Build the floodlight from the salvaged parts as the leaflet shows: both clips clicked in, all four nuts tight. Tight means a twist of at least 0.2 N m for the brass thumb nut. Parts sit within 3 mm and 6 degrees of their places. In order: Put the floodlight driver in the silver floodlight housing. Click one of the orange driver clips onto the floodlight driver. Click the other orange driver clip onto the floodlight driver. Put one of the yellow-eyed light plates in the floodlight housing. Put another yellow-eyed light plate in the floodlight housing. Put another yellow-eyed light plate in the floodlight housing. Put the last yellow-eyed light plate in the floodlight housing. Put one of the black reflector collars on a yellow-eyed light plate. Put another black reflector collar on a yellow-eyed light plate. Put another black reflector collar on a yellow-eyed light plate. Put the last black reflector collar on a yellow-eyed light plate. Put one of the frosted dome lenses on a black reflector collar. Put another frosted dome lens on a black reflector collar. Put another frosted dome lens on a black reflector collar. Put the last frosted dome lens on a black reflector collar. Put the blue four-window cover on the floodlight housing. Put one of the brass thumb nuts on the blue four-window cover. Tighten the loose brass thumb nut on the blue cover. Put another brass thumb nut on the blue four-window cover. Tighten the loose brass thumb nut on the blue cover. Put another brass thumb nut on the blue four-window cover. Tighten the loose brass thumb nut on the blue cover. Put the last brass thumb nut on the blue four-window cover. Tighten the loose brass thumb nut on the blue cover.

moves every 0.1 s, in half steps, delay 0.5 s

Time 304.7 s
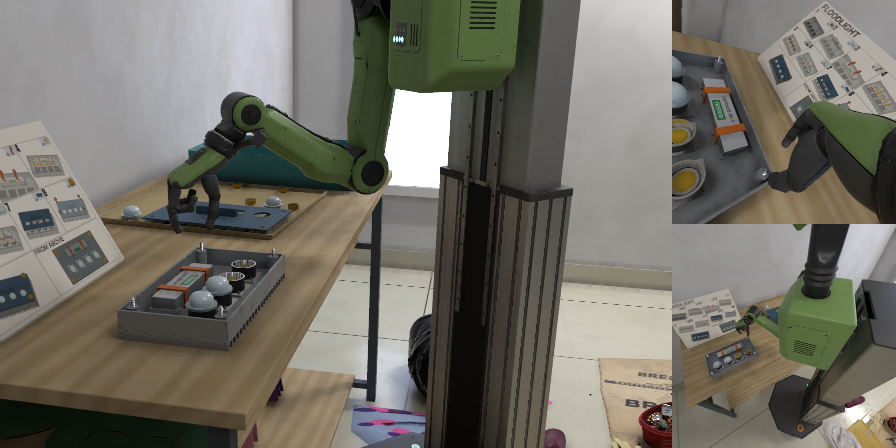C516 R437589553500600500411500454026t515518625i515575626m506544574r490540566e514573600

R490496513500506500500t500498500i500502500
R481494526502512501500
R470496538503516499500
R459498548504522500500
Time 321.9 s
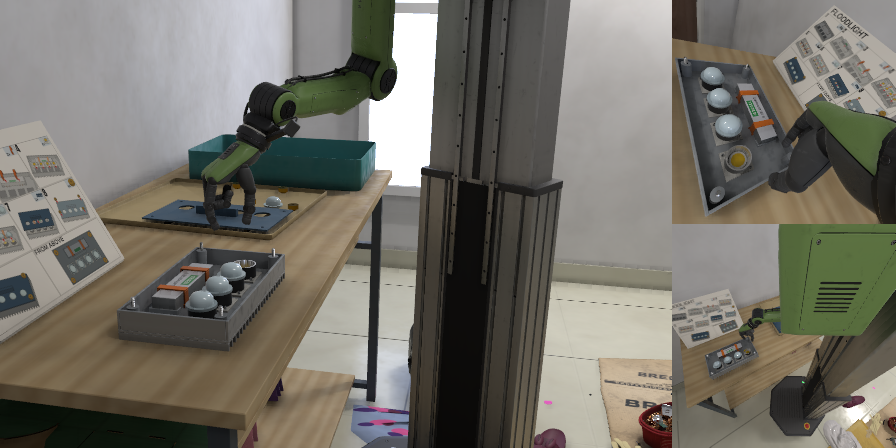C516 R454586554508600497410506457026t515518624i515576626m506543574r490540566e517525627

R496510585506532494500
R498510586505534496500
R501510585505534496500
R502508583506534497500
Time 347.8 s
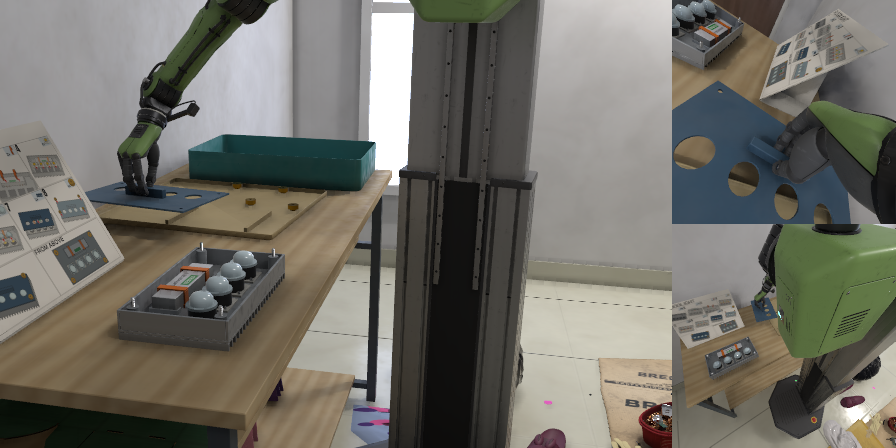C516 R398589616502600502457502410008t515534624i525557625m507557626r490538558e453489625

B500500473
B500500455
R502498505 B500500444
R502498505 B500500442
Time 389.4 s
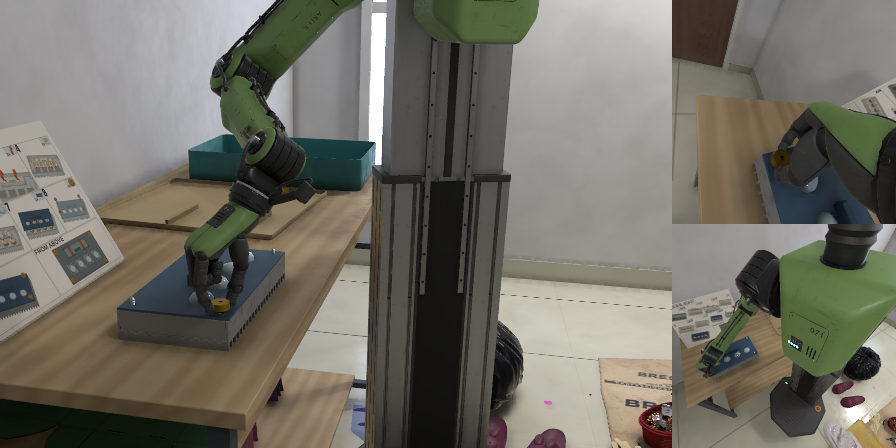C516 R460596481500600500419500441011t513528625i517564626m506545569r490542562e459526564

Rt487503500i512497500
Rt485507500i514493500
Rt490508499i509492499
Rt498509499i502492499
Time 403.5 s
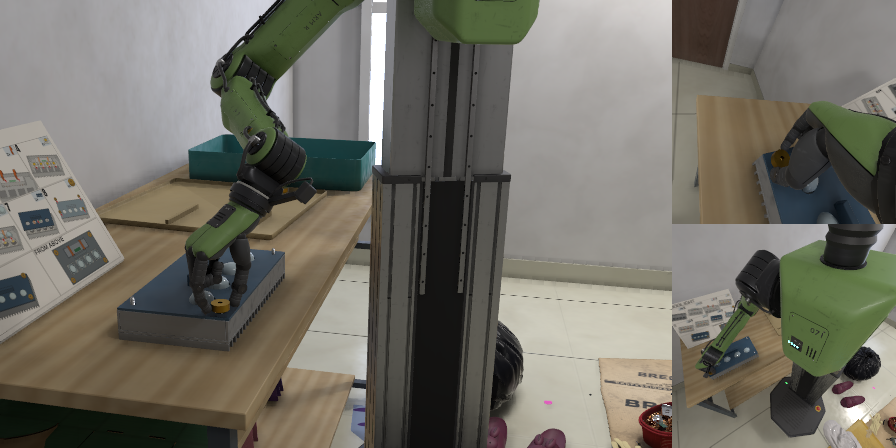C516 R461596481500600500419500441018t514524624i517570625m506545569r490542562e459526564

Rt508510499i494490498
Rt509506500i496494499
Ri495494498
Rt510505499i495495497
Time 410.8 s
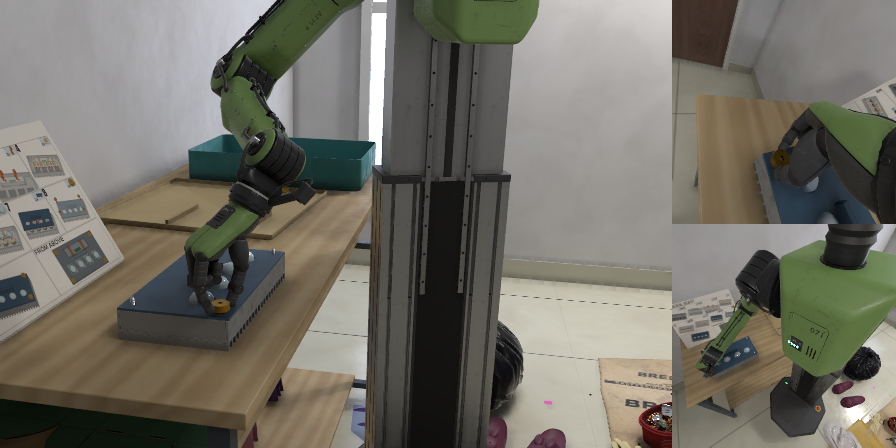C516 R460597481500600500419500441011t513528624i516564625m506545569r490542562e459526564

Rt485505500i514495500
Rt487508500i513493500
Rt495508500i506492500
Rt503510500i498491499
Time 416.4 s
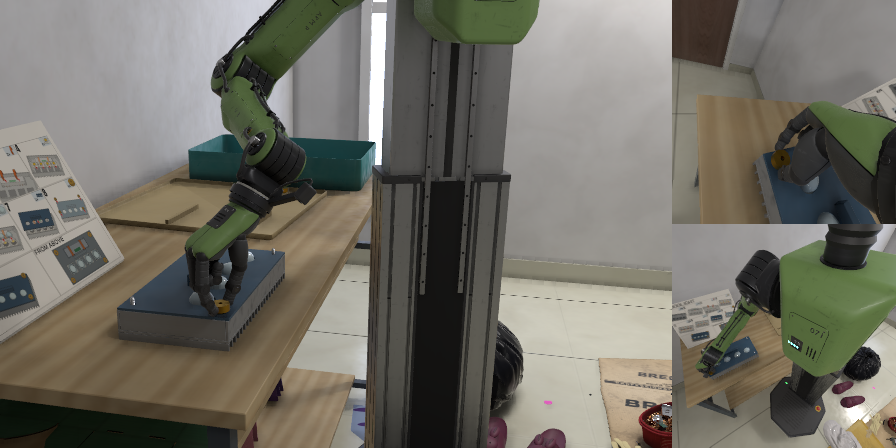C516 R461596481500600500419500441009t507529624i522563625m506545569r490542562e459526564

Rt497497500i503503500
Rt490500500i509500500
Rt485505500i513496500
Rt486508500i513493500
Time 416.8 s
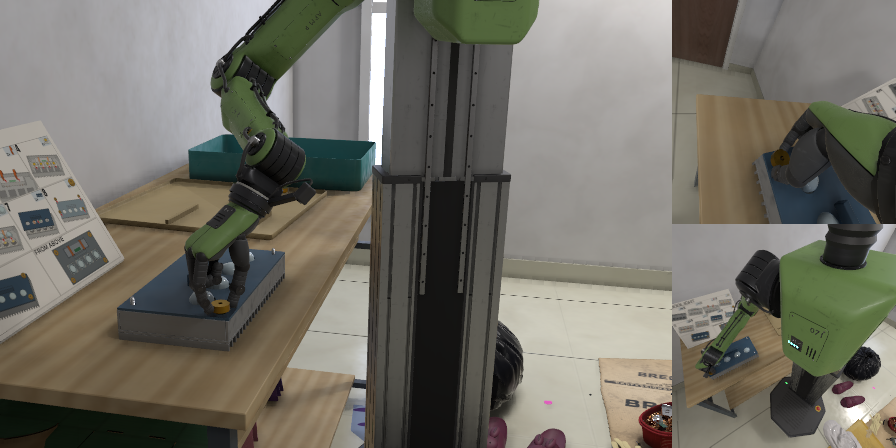C516 R460596481500600500419500441013t514527625i515566625m506545569r490542562e459526564

Rt493509499i507492499
Rt502510499i500491499
Rt508511499i495490498
Rt508509499i494491498
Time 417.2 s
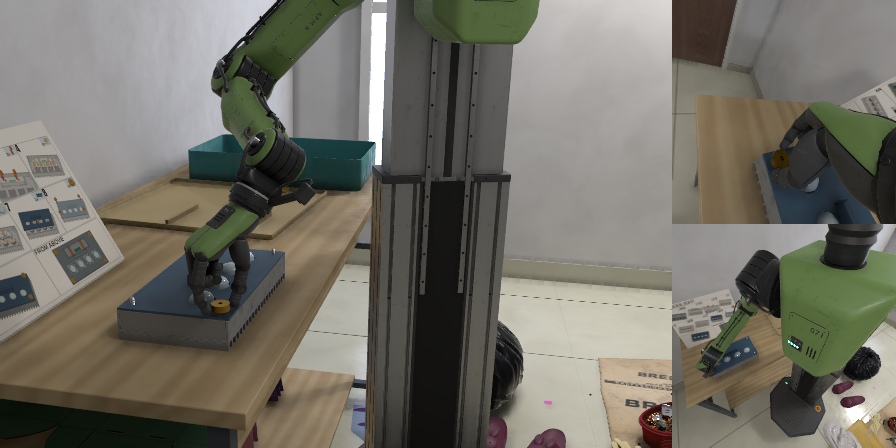C516 R460597481500600500419500442017t508524625i522569625m506545569r490542562e460527564

Rt508506500i495494498
Rt509505499
Rt510505499i495495498
Rt511505498i494495497
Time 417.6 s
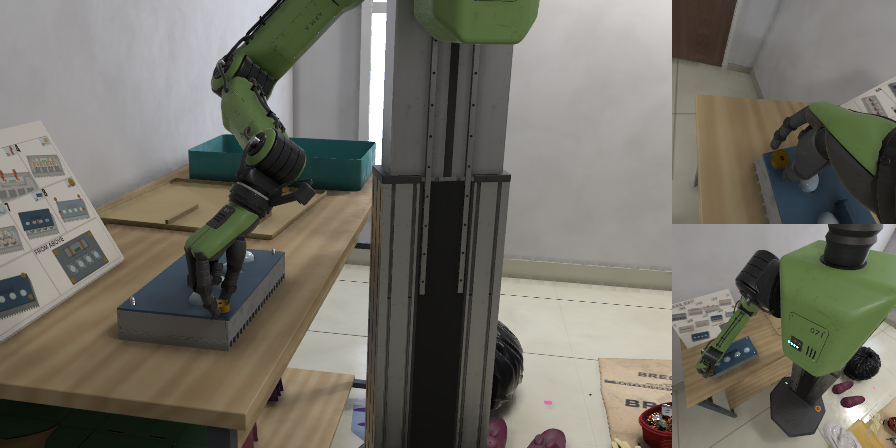C516 R460597481500600500419500442002t500534624i530559625m506545569r490542562e460527564

Rt511506498i493495497
Rt512507498i494494497
Rt511509498i494493498
Rt510510498
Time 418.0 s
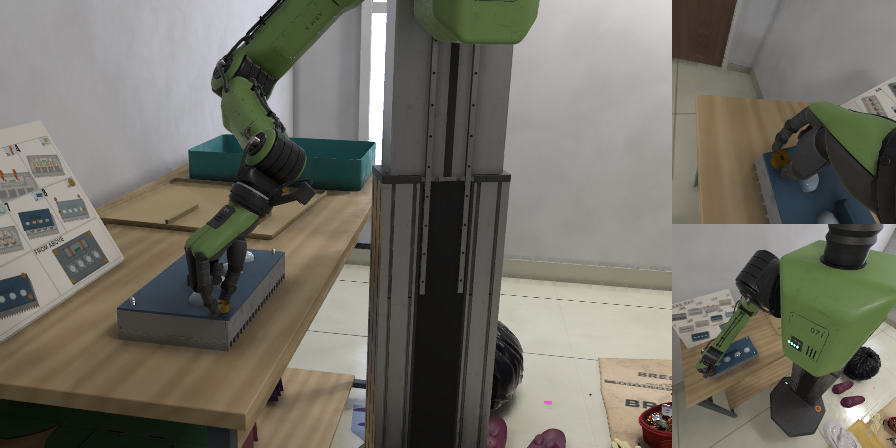C516 R460596481500600500419500442004t502533624i527559625m506545569r490542562e460527564

hold
Rt503498500i498503500
Rt502496499i499505500
R504500497t500496499i501505500
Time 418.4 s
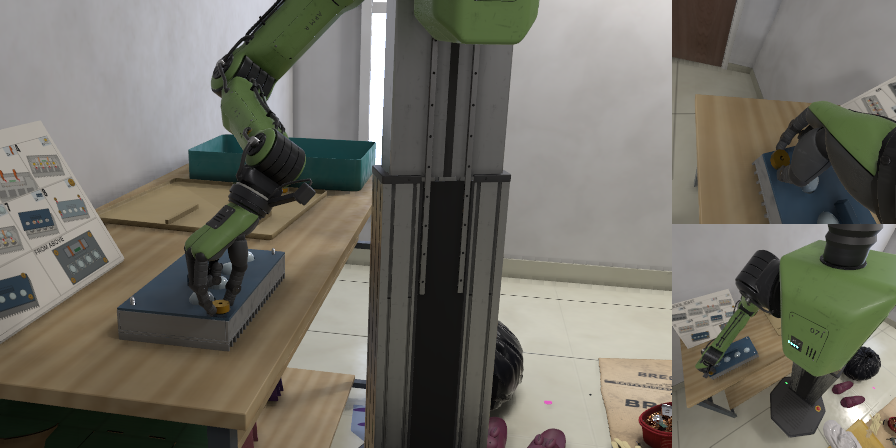C516 R460597481500600500419500442010t509529624i520564625m506545569r490542562e459527564

Rt494499500i506502500
Rt487503500i512497500
R499500502t485507500i514493500
Rt490508500i510492500
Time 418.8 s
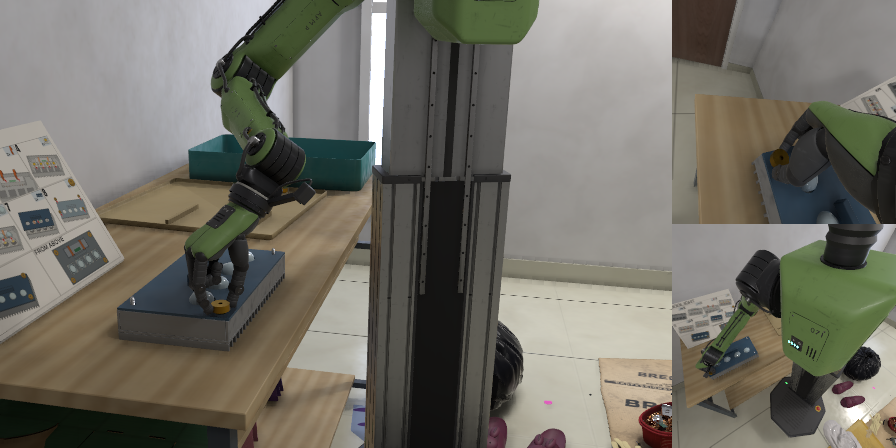C516 R460597481500600500419500442014t513527625i515566626m506545569r490542562e459526564

Rt498509500i502492499
Rt505510499i496491498
Rt509510499i494490497
Rt509506499i496494498
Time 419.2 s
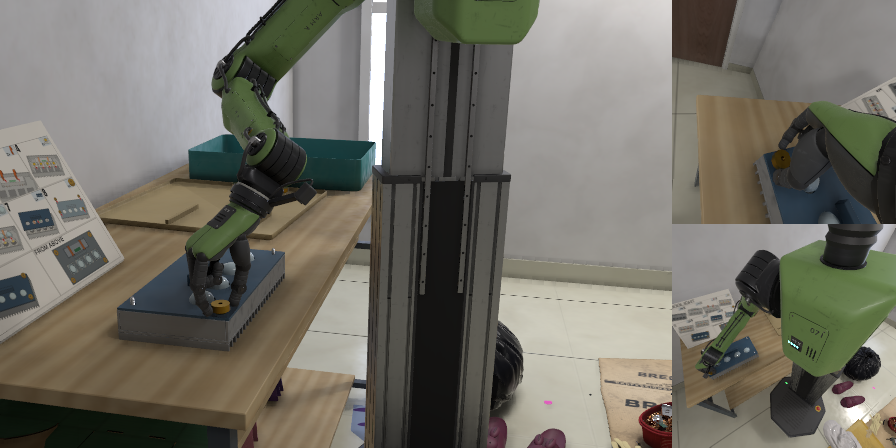C516 R461596480500600500419500442015t505526624i525568626m506545569r490542562e460527564

Ri496494498
Rt509505499i495495498
Rt510505499i494495498
Rt511506498i494495497
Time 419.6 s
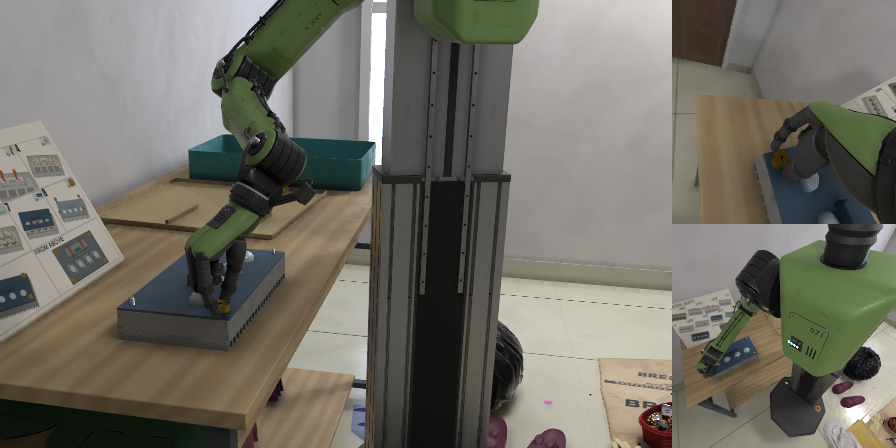C516 R461597481500600500419500442002t500535624i529559625m506545569r490542562e460527564

Rt512507498i494494497
Rt511508497i494493497
Rt511509498i495492498
Rt509510497i496492498
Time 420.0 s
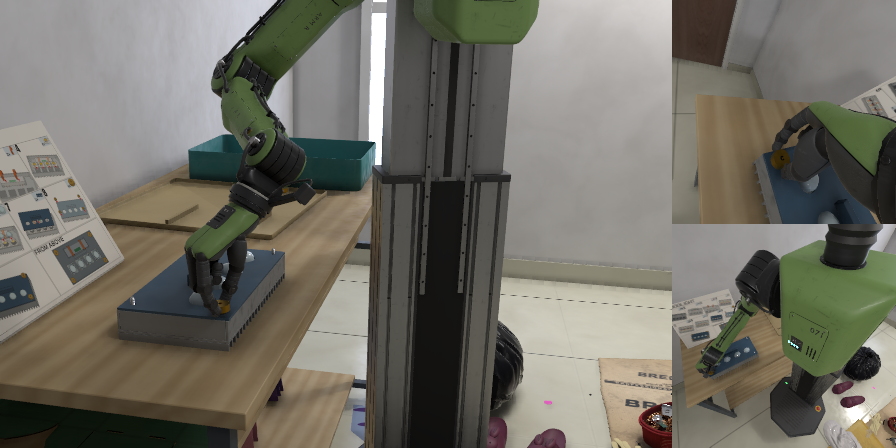C516 R460597481500600500419500442005t503533624i526560625m506545569r490542562e460527564

Rt504500500i497502500
Rt502497500i499505500
Rt501496500
Rt496498500i504503500
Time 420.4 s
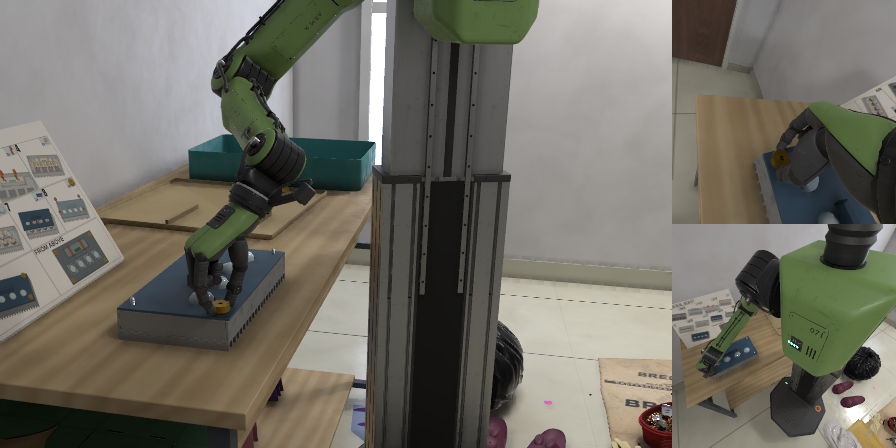C516 R460597481500600500419500442011t510528624i519564625m506545569r490542562e460527564

Rt489501500i510499500
Rt485506500i514495500
Rt487508500i513493500
Rt495509499i506492499
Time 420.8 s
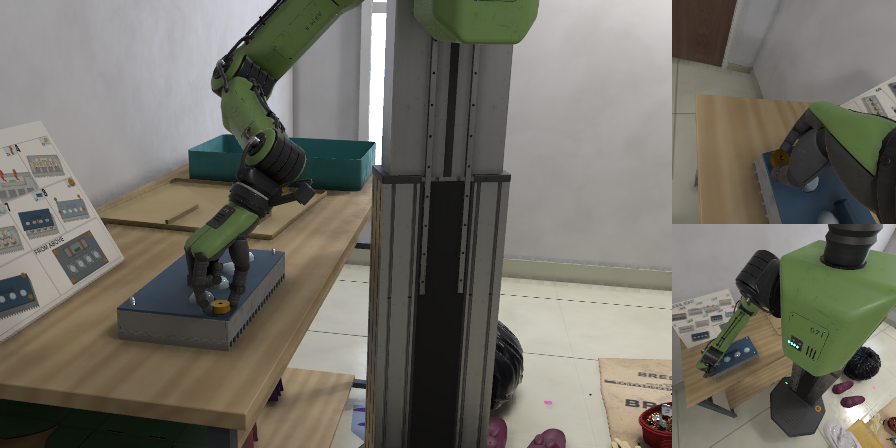C516 R460596481500600500419500442015t514526624i515568625m506545569r490542562e460527564

Rt503510499i498491498
Rt508510499i494489498
Rt509506500
Rt509505500i496494499
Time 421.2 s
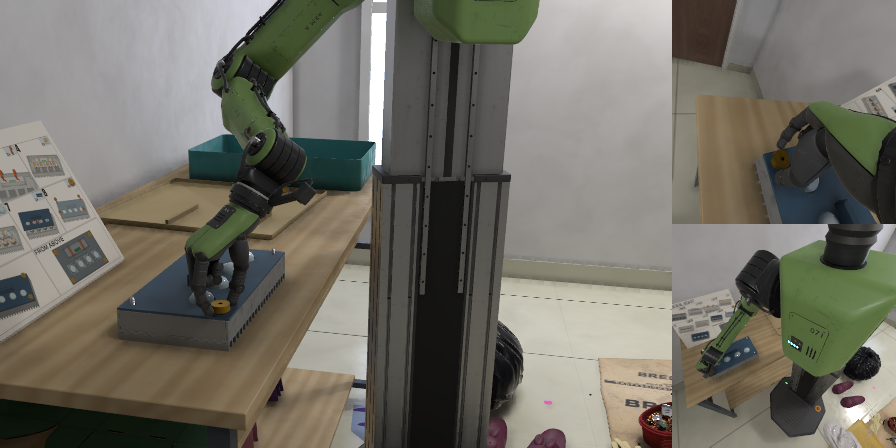C516 R460596481500600500419500442013t502527625i528566626m506545569r490542562e460527564

Rt509505499i495495497
Rt510505498i494495497
Rt511505498i494495497
Rt511506498i493494498
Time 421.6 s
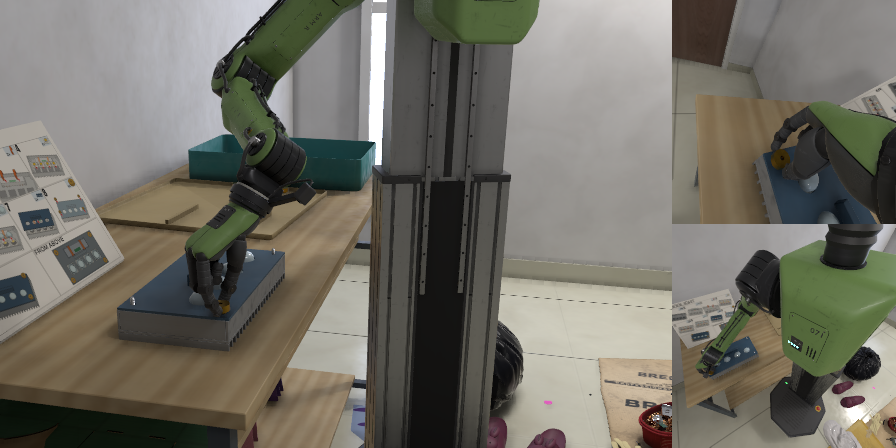C516 R461597481500600500419500442001t501535624i529558625m506545569r490542562e460527564

Rt511508498i494494498
Rt510509498i494493498
Rt509510497
Rt505500500i497501500
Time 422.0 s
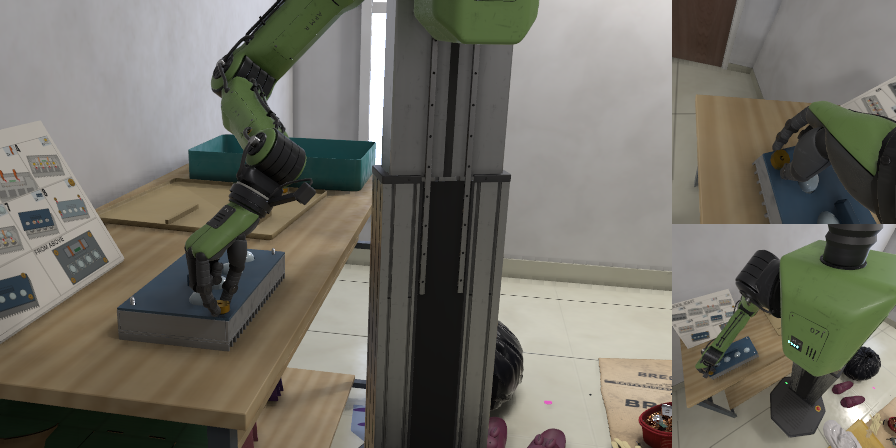C516 R460597481500600500419500442006t504532624i526561625m506545569r490542562e460527564

Rt503498500i498504500
Rt502496500i499505500
Rt499497499i502504499
Rt492500499i508501499
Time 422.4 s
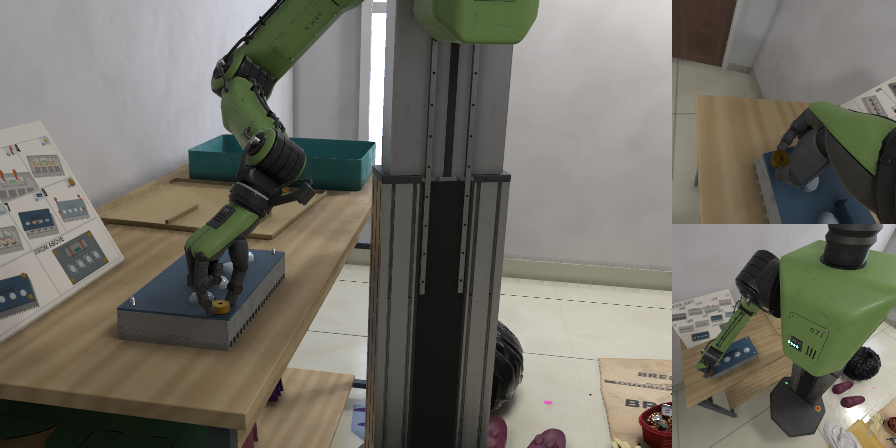C516 R460597481500600500419500442011t511528625i517564626m506545569r490542562e460527564

Rt486504500i513497500
Rt485507500i514493500
Rt491508500i508492500
Rt500509499i501491499
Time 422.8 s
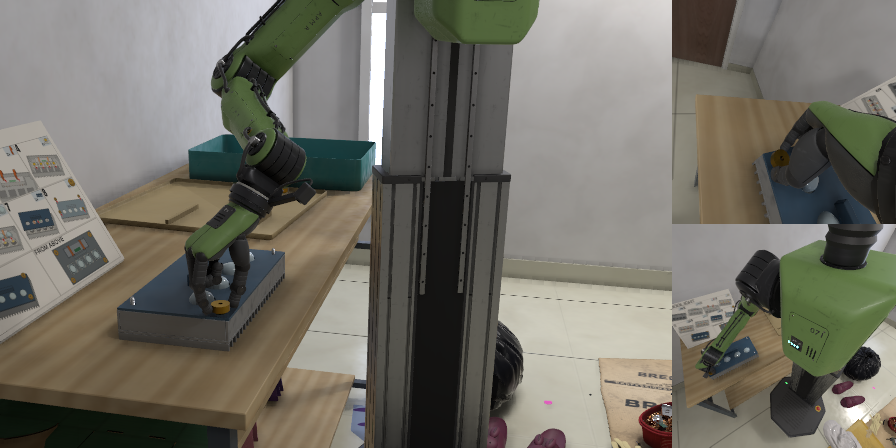C516 R460596481500600500419500442017t515525625i515568626m506545569r490542562e460527564

Rt506510499i495490498
Rt508510499i494490498
Rt509506500i496494498
Rt509505500i496495498
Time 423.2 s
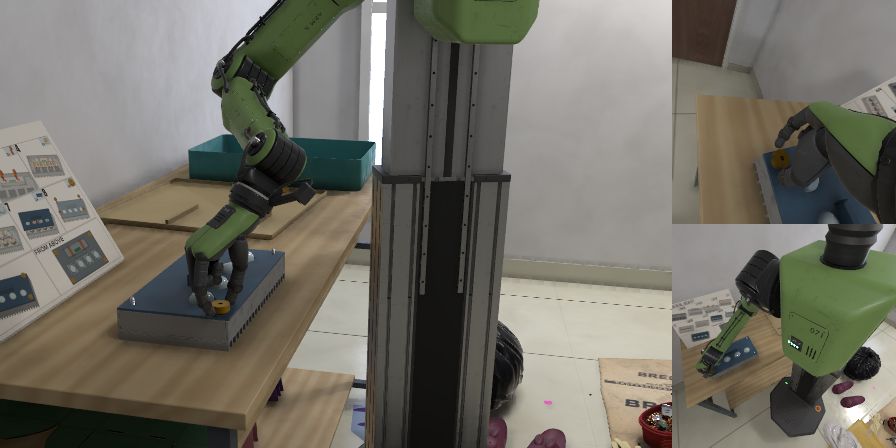C516 R460597481500600500419500442011t500529624i530565625m506545569r490542562e460527564

Rt510505499i495495497
Rt510505499i494495498
Rt511506498i493495498
Rt511507498i493494498
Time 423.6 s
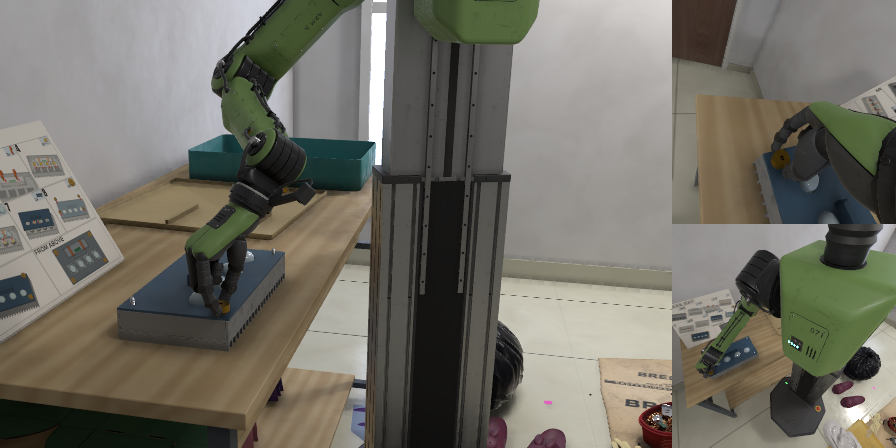C516 R461597481500600500419500442002t500535624i529558625m506545569r490542562e460527564

Rt511508497i494493497
Rt510509497i495492497
Rt508510497
Rt503499500i498502500
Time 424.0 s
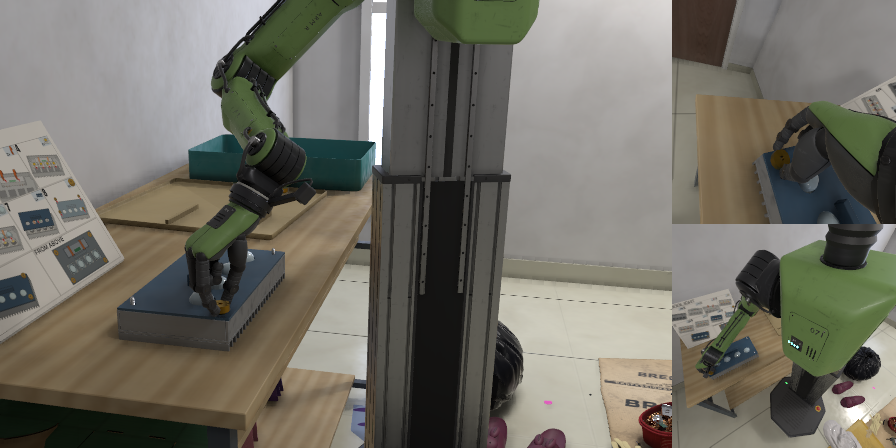C516 R460597481500600500419500442007t505531624i525561625m506545569r490542562e460527564

Rt501496500i499505500
Rt500496500i501505500
Rt495498500i506503500
R500502500t488502500i511499500
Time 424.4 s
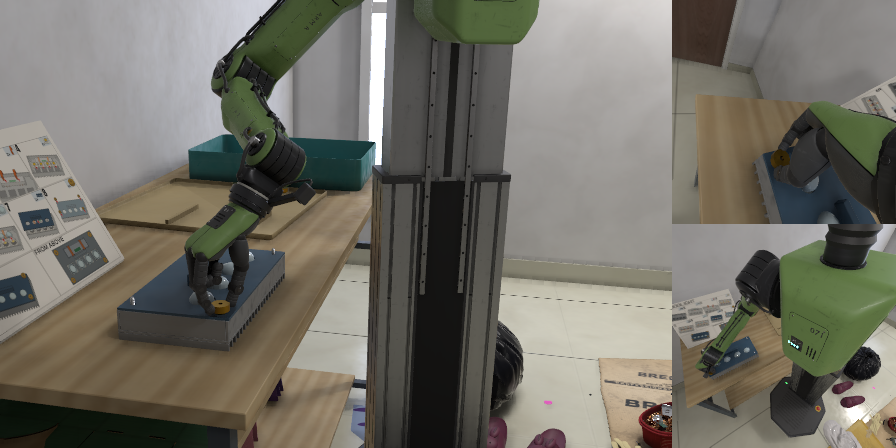C516 R460597481500600500419500442011t513528624i516564625m506545569r490542562e460527564

Rt485506500i514494500
Rt489508500i511492500
Rt496509500i504492500
Rt504510499i497491498
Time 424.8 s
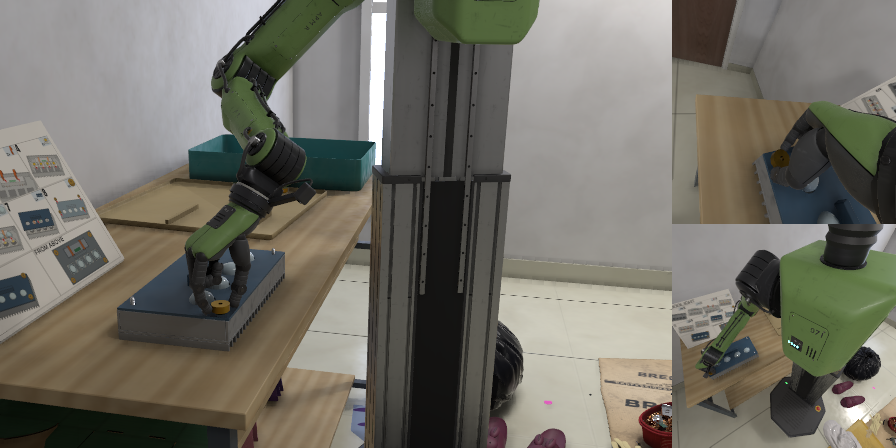C516 R460596481500600500419500442017t514524624i516569625m506545569r490542562e460527564

Rt508511499i494490498
Rt509507499i495493498
hold
Rt509505499i495495498
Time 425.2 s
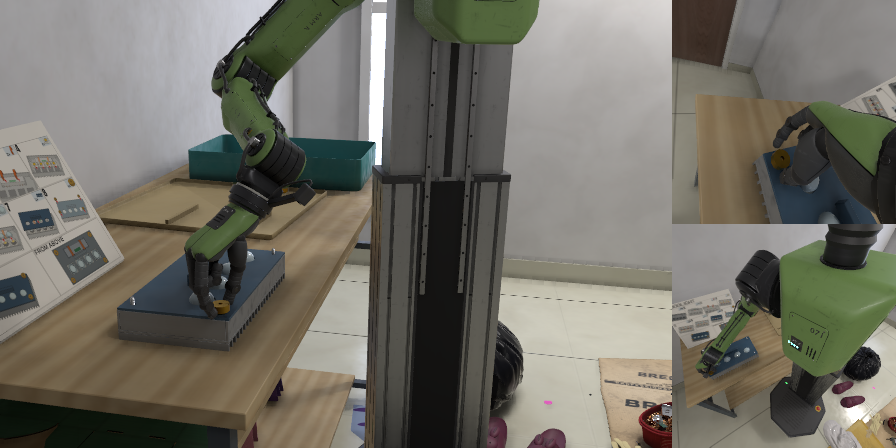C516 R460597481500600500419500442009t499530624i531563625m506545569r490542562e460527564

Rt510505499i494495498
Rt511506498i494495497
Rt511507498i494494497
Rt511508497i494493497
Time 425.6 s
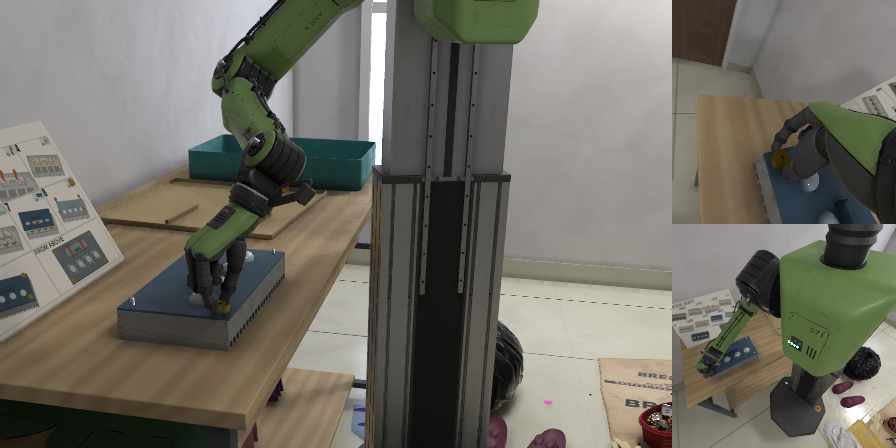C516 R460597481500600500419500442002t501534624i528559625m506545569r490542562e460527564

Rt510509497i494493497
Rt509510497
Rt504500500i497502500
Rt502497500i499505501
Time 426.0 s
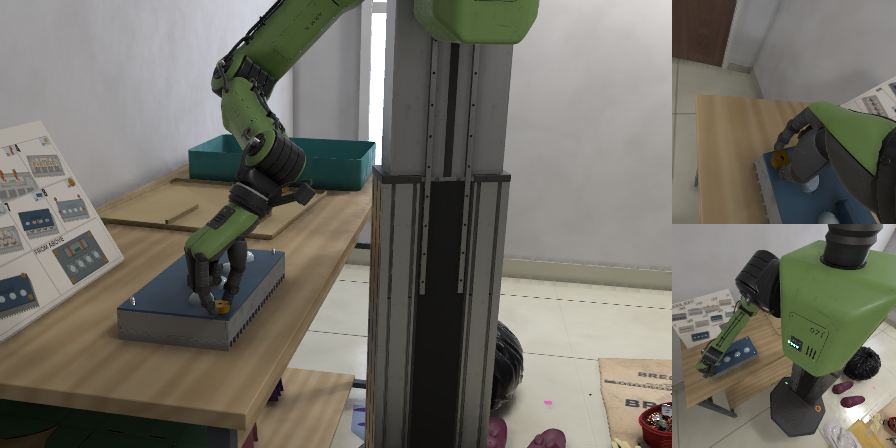C516 R460597481500600500419500442008t506530624i523562625m506545569r490542562e460527564

Rt501496500i500506501
Rt497498500i503504500
Rt491501500i509500500
Rt486505500i514495500
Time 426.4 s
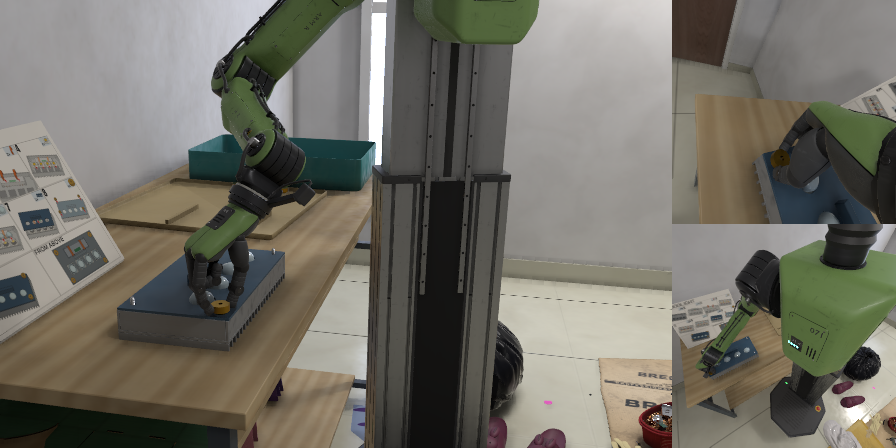C516 R460597481500600500419500442012t514528624i516564625m506545569r490542562e460527564

Rt486507500i513493500
Rt493508499i507492499
Rt501509499i499491498
Rt507511499i494490498
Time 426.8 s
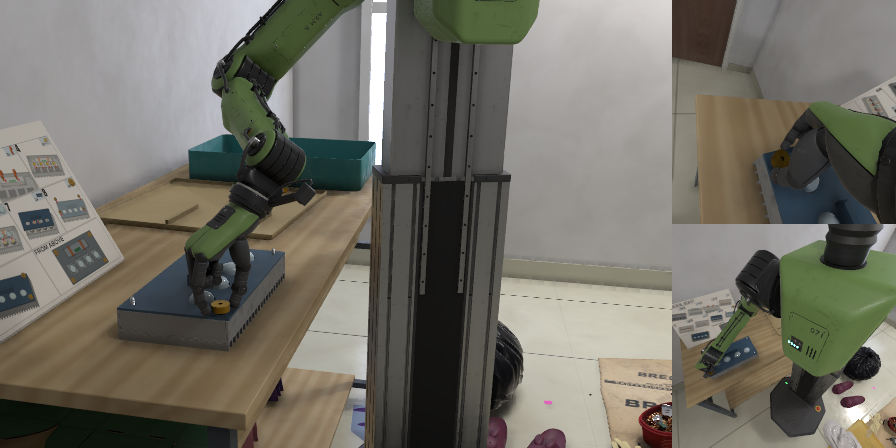C516 R460597481500600500419500442018t513524624i517570626m506545569r490542562e460527564

Rt508510499i494491498
Rt509506500i496494499
Ri496494498
Rt510505499i495494497
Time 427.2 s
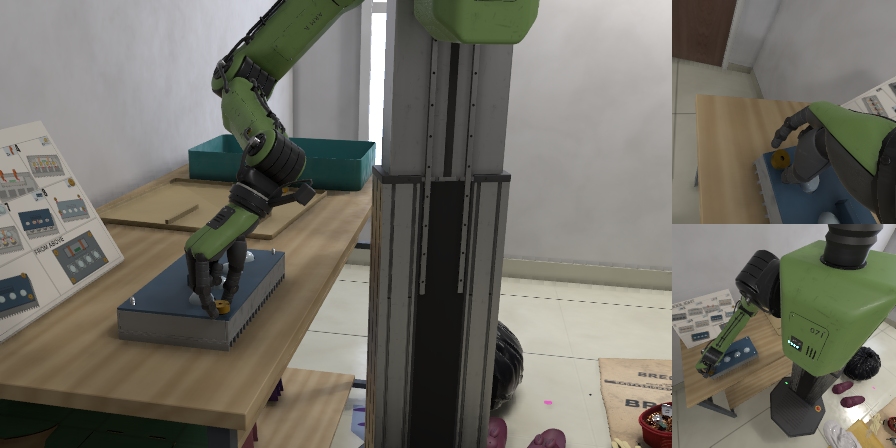C516 R460597481500600500419500442006t499532624i531562625m506545569r490542562e460527564

Rt510506498i494494497
Rt511506498i494494497
Rt511507498i495494497
Rt510508498i495493498
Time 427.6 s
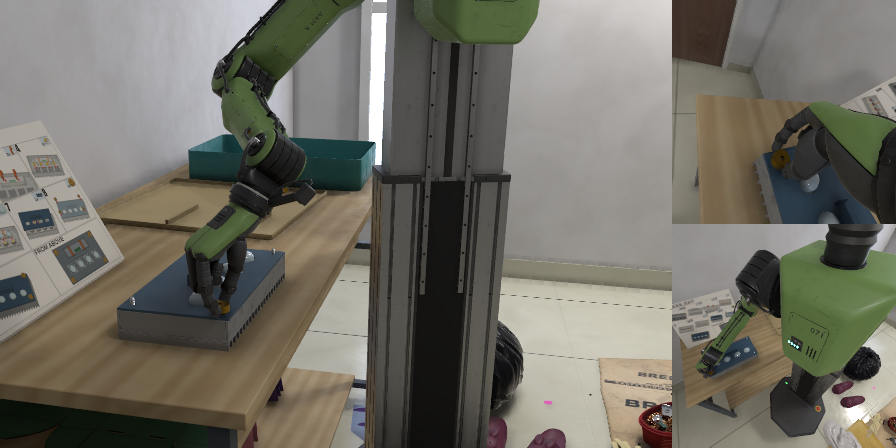C516 R460597481500600500419500442003t501534624i528559626m506545569r490542562e460527564

Rt509509498i496492498
Ri497492498
Rt502498500i499503500
Rt501495500i500505500
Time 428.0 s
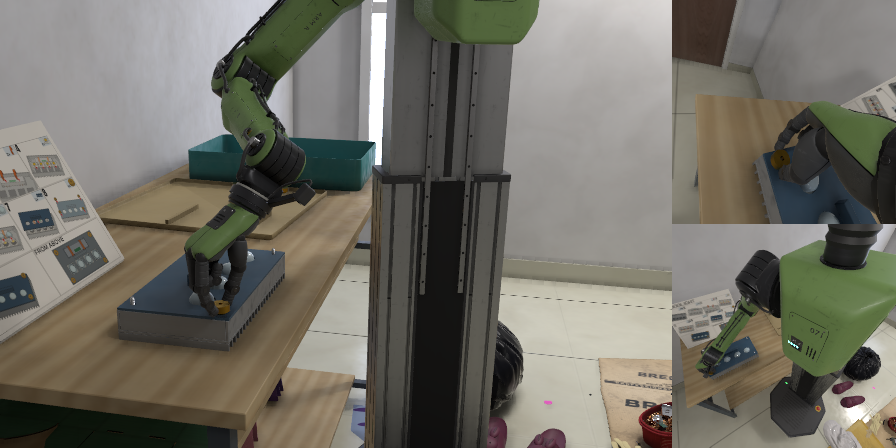C516 R460597481500600500419500442009t506530624i523562625m506545569r490542562e460527564

Rt499496500i502505500
Rt494499500i506502500
Rt489503500i511497500
Rt487507499i512494499
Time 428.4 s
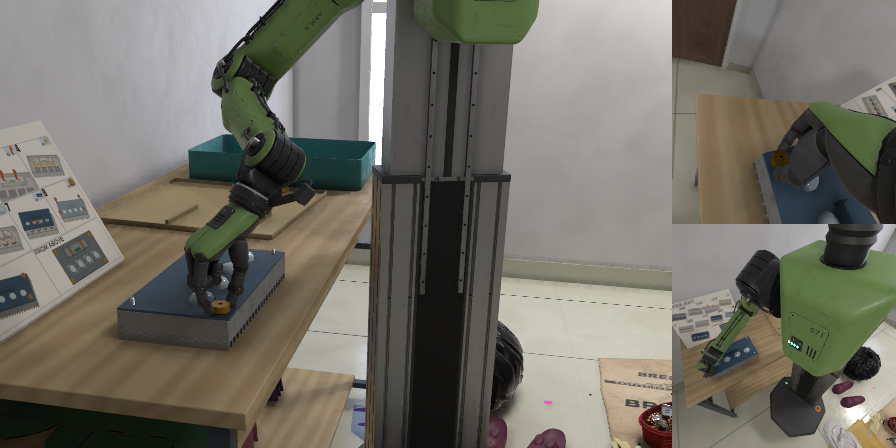C516 R460597481500600500419500442011t512528625i517564626m506545569r490542562e460527564

Rt492508499i508493499
Rt499509499i502492499
Rt505510500i496490499
Rt508510499i494490498
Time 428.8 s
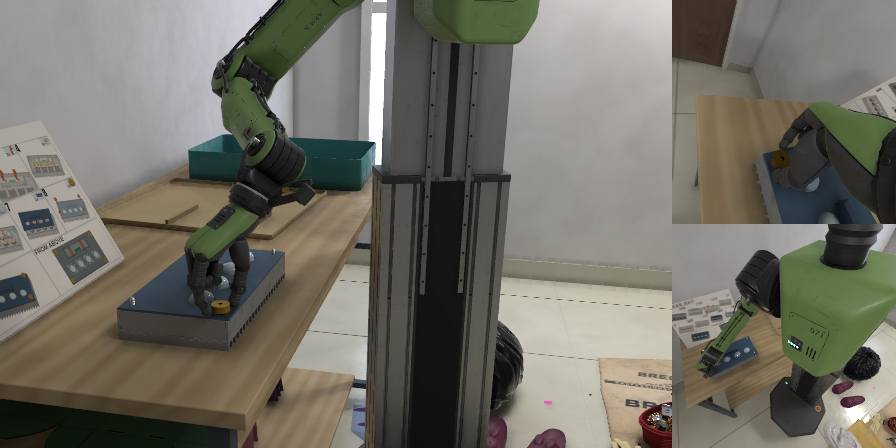C516 R460597481500600500419500442017t509524625i522569626m506545569r490542562e460527564

Rt509506500i495494499
Ri496494498
hold
hold
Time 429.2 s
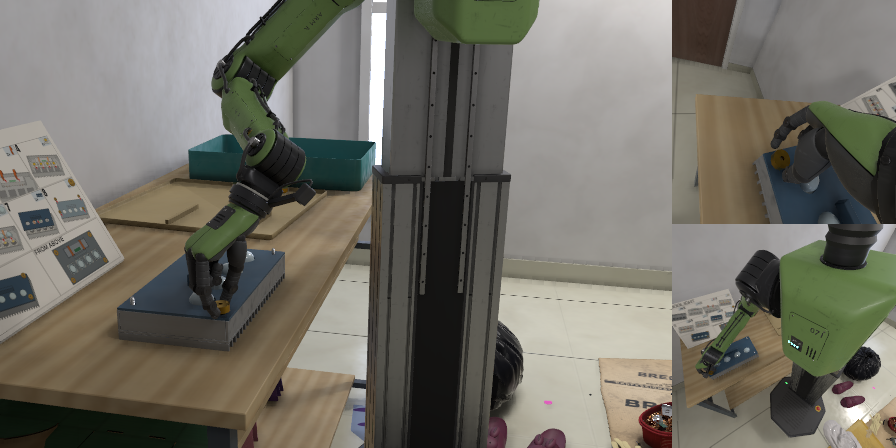C516 R460597481500600500419500442004t499533624i531560625m506545569r490542562e460527564

Rt508506499i496494498
hold
hold
Rt508507499i497494497
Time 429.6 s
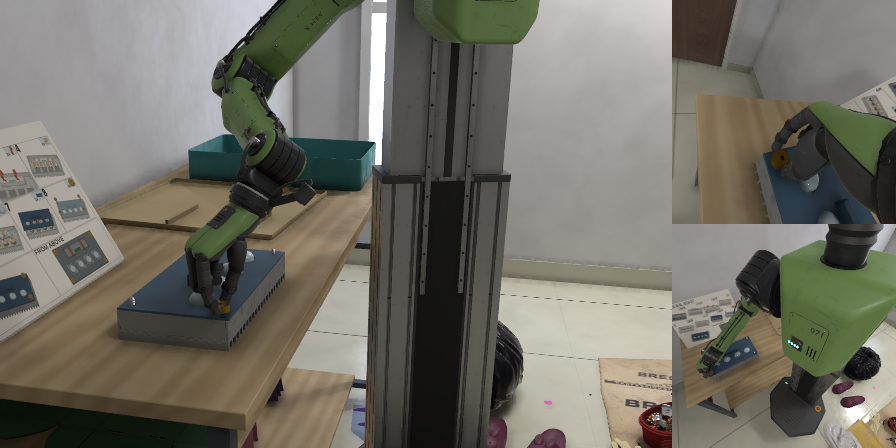C516 R460597481500600500419500442003t502534624i528559625m506545569r490542562e460527564

hold
Rt501500500i500502500
Rt498497500i502504500
Ri503504500
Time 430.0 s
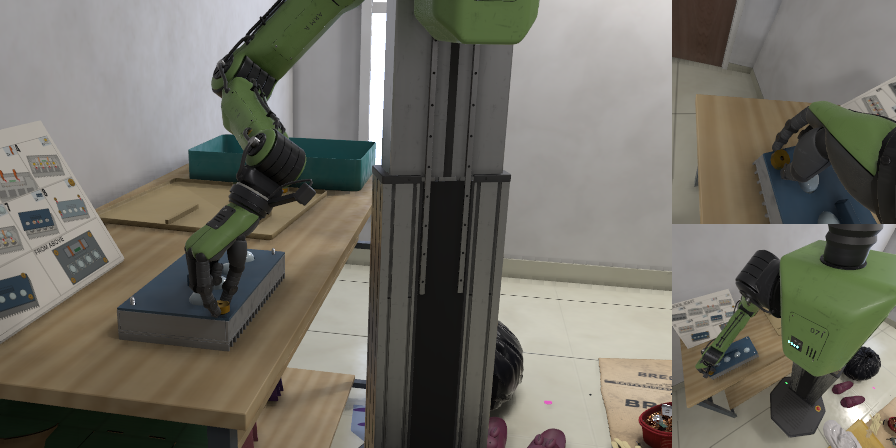C516 R460597481500600500419500442005t502532624i527560626m506545569r490542562e460527564

Rt497499500i503502500
Rt497501500i503500500
Rt497502500i503498500
Rt498502500i503497500
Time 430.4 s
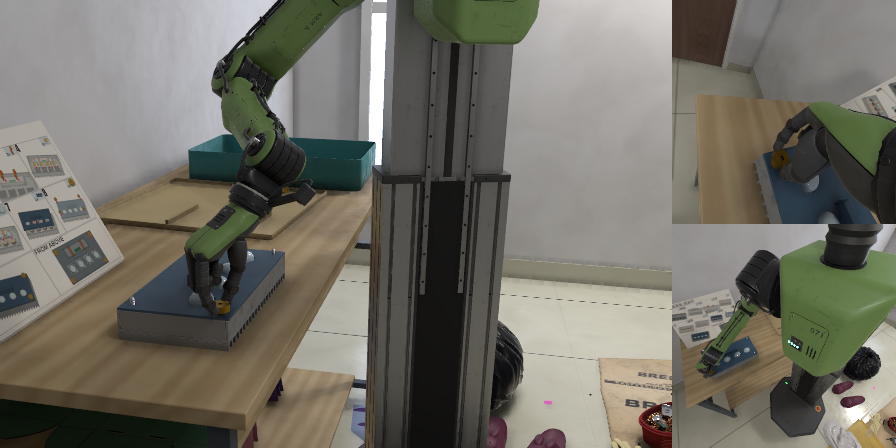C516 R460597481500600500419500442007t502531624i526562625m506545569r490542562e460527564

Rt501504500i500496500
Rt505507500i496493499
Rt508510499i493490498
Rt509507500
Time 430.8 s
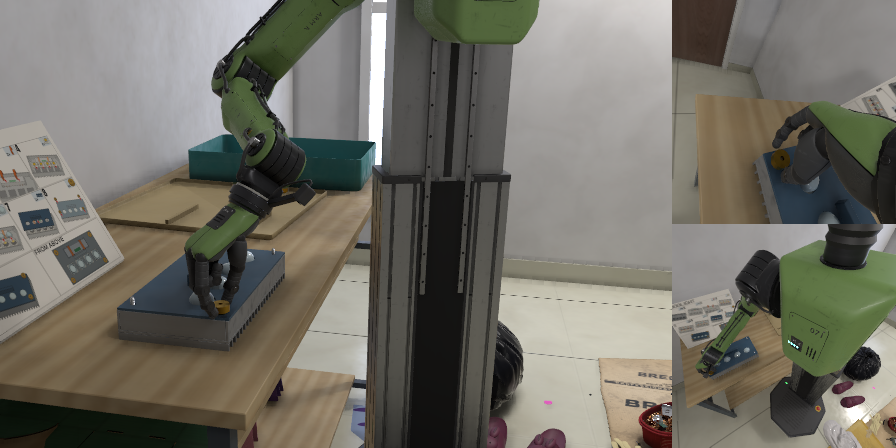C516 R460597481500600500419500442009t499530624i530564625m506545569r490542562e460527564

Ri496494498
hold
hold
Rt507506499
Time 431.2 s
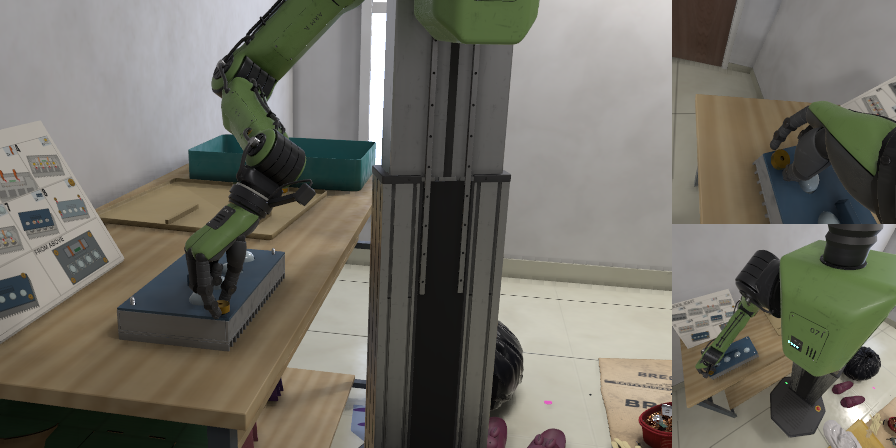C516 R460597481500600500419500442002t500534624i530559625m506545569r490542562e460527564

hold
hold
hold
Ri497494498
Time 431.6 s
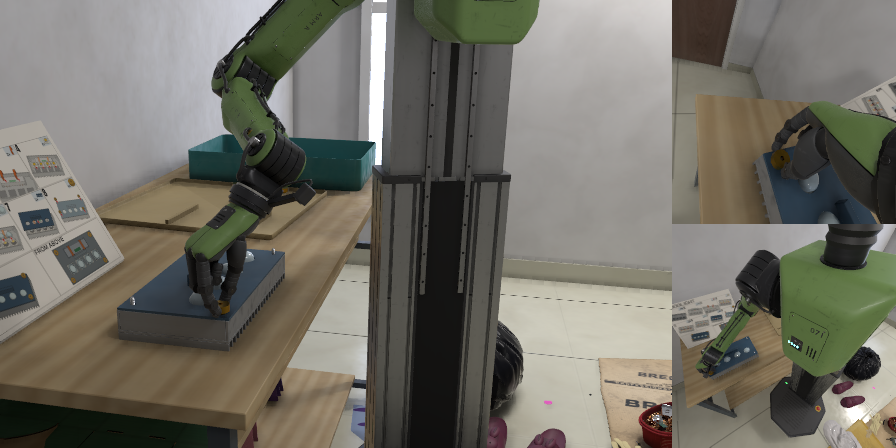C516 R460597481500600500419500442003t502534625i528559625m506545569r490542562e460527564

Rt506509499i497492498
Rt502506499i499496498
Rt498500500i503501500
Rt496498500i504504500
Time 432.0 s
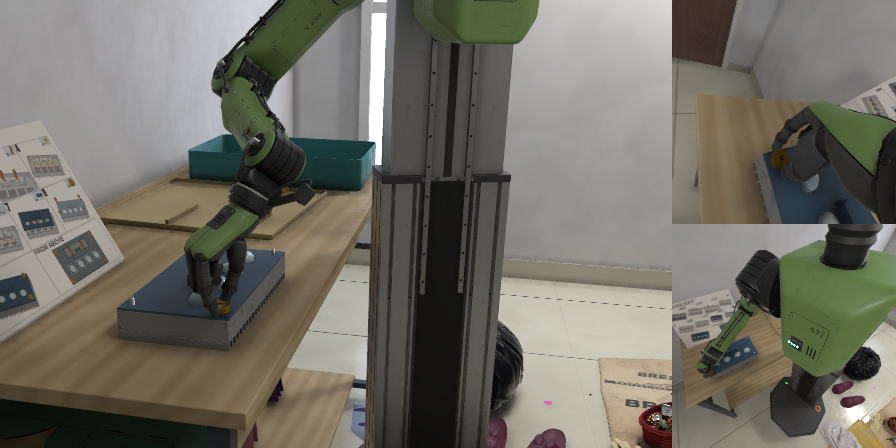C516 R460597481500600500419500442004t502533624i528559625m506545569r490542562e460527564

Rt499496500i500505500
Rt506493500i494507500
Rt513493500i488507500
Rt514494500i487505500
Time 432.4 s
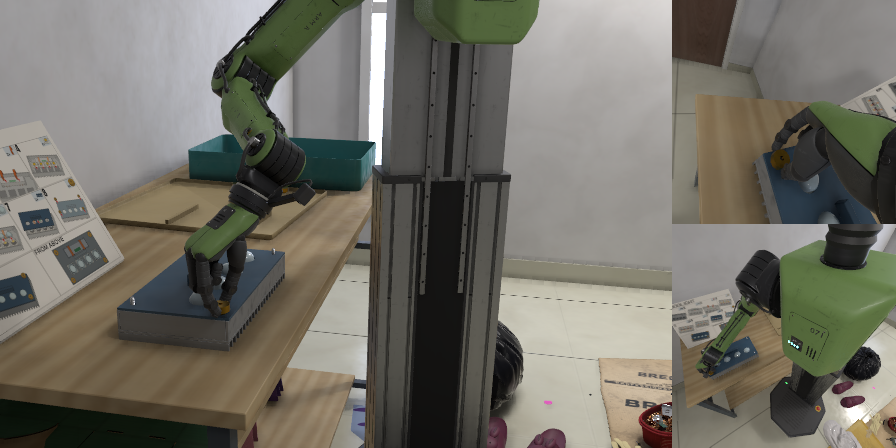C516 R460597481500600500419500442004t501533624i529559625m506545569r490542562e460527564

Rt498501500i501499500
Rt502499500i497501500m500499504r500499502
Rt504499500i497501500m500499505r500498504
Rt507504500i494503500
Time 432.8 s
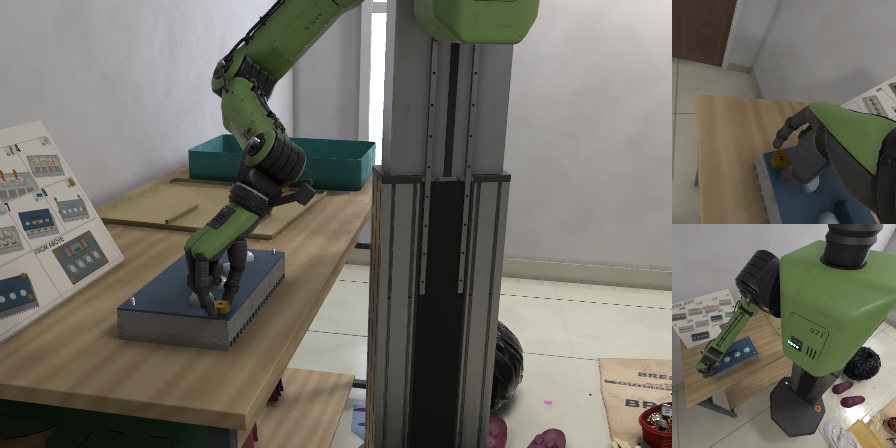C516 R460597481500600500419500442014t506527624i524567625m506545569r490542562e460527564

Rt503507500i497497500
Rt501506500r500500501
Rt501500500i499495500
Ri500495500
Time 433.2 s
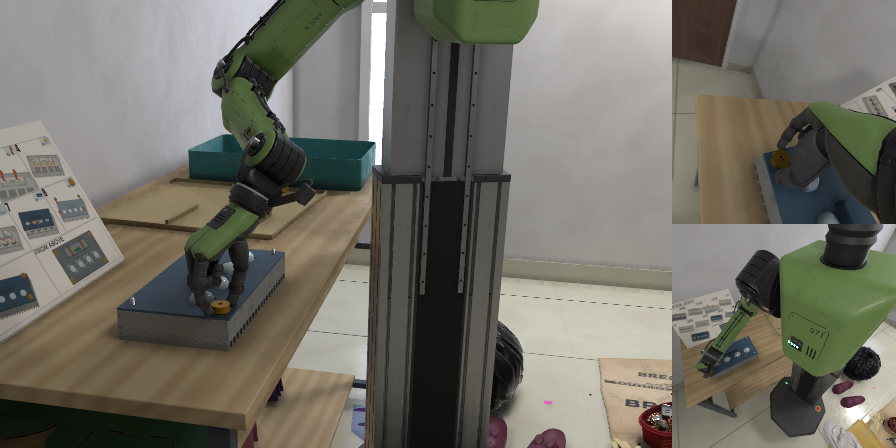C516 R460597481500600500419500442016t512525625i518569625m506544572r490541564e460527564

Ri500497500
Rt501508498i501496499r500500499
Rt501513497i501493498m500500497r500500497
Rt501513497i501493498
